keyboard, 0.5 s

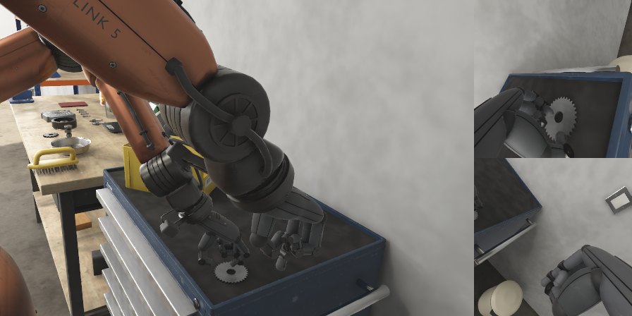R 66 253 359, 0 100 0, 83 0 56, 0, tips 17 37 67, 15 40 104, 5 37 62, -8 34 56. L -2 440 604, 0 100 0, -100 0 -9, 17, tips 14 -19 91, 14 -60 91, 5 -37 63, -8 -34 56. Camera 455, 2 34 94, 100 -6 0

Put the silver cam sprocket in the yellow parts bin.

L> a3 f3
